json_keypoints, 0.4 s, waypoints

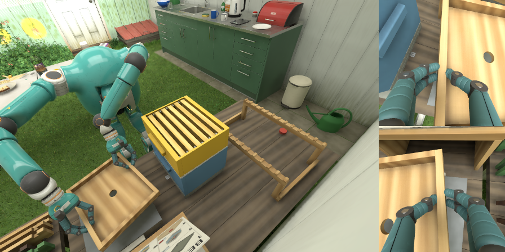R 717 -348 858, 54 19 -82, 19 -98 -9, 10, tips 0 -14 145, 12 12 146, -12 13 146. L 566 -122 860, 58 3 -81, 21 -97 11, 10, tips 0 14 144, 12 -12 145, -12 -14 145. Base. Camera 1124 -106 1528, -61 37 -70, 59 81 -8
{"right": {"points": [651.9, -370.5, 956.7, 714.1, -333.6, 859.8, 719.8, -362.4, 857.0], "thumb": [0.0, -14.3, 144.8], "index": [11.5, 11.7, 146.0], "middle": [-11.5, 13.0, 146.3]}, "left": {"points": [496.5, -126.4, 957.9, 569.4, -136.9, 862.0, 563.1, -107.9, 858.7], "thumb": [0.0, 13.8, 144.2], "index": [11.5, -12.3, 145.4], "middle": [-11.5, -13.9, 145.3]}, "base": [0.0, 0.0, 0.000]}

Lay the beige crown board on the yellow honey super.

{"right": {"points": [644.1, -315.6, 1092.8, 709.0, -287.7, 995.3, 711.6, -307.4, 993.5], "thumb": [0.0, 15.6, 127.0], "index": [11.5, -13.0, 133.9], "middle": [-11.5, -12.6, 133.5]}, "left": {"points": [502.5, -61.2, 1091.9, 573.4, -71.6, 995.1, 570.4, -51.9, 992.9], "thumb": [0.0, -14.0, 127.4], "index": [11.5, 10.0, 133.8], "middle": [-11.5, 8.4, 134.4]}, "base": [0.2, 0.1, 0.000]}
